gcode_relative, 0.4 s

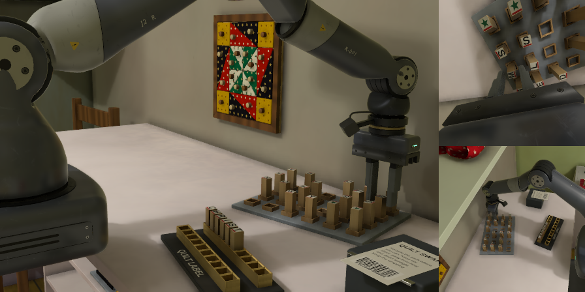R 681 -111 53, -1 0 -100, -13 99 0, 32. Base. Camera -77 -730 351, 53 82 -21, 84 -54 1

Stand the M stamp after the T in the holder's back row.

G91 G1 X-0.3 Y0.7 Z-6.2 A0.3 B0.0 C-0.3 S0.0
